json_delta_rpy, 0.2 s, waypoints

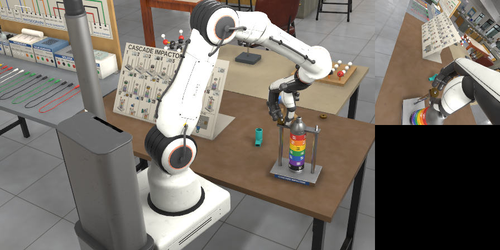R 579 -10 232, 2 -1 -100, 31 95 0, 31, tips 21 40 176, 34 92 178, 9 93 178, -14 57 93, -30 54 83. Base. Camera -611 -814 1083, 58 63 -52, 71 -70 -7

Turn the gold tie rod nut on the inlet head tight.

{"arm": {"rotation": {"roll": 0.5, "pitch": 1.1, "yaw": 23.0}, "grip": 0.16, "thumb": {"thumb_x": 0.0, "thumb_y": 4.1, "thumb_z": 0.0}, "index": {"index_x": 0.0, "index_y": -5.0, "index_z": 0.0}, "middle": {"middle_x": 0.0, "middle_y": -5.0, "middle_z": 0.0}, "ring": {"ring_x": 0.0, "ring_y": 0.0, "ring_z": 0.2}, "little": {"little_x": 0.1, "little_y": 1.0, "little_z": 1.4}}, "base": {"forward": -0.6, "left": -1.1, "turn_left": 0.0}}
